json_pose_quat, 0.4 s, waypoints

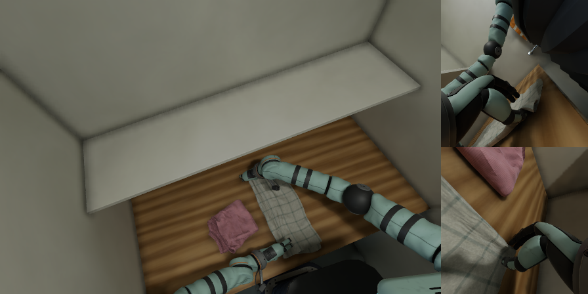R 587 96 23, 32 -21 -92, 20 97 -15, 27, tips 12 20 104, 18 59 105, 3 59 105. L 276 72 31, 15 -60 -79, -20 76 -62, 27, tips 13 -20 104, 18 -59 105, 3 -59 105. Base. Camera 182 242 1003, 52 -6 -85, -28 -95 -11
{"right": {"position": [0.587, 0.096, 0.023], "rotation": [0.171, 0.087, 0.977, -0.092], "gripper": 0.027, "thumb": [0.012, 0.020, 0.104], "index": [0.018, 0.059, 0.105], "middle": [0.003, 0.059, 0.105]}, "left": {"position": [0.276, 0.072, 0.031], "rotation": [0.037, -0.117, 0.938, -0.324], "gripper": 0.027, "thumb": [0.013, -0.020, 0.104], "index": [0.018, -0.059, 0.105], "middle": [0.003, -0.059, 0.105]}, "base": [0.000, 0.000, 0.000]}

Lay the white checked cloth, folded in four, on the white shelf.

{"right": {"position": [0.583, 0.118, 0.035], "rotation": [0.169, 0.107, 0.978, -0.067], "gripper": 0.040, "thumb": [0.012, 0.013, 0.104], "index": [0.018, 0.066, 0.105], "middle": [0.003, 0.066, 0.105]}, "left": {"position": [0.280, 0.097, 0.039], "rotation": [0.041, -0.136, 0.943, -0.302], "gripper": 0.040, "thumb": [0.013, -0.013, 0.104], "index": [0.018, -0.066, 0.105], "middle": [0.003, -0.066, 0.105]}, "base": [0.000, 0.001, 0.000]}
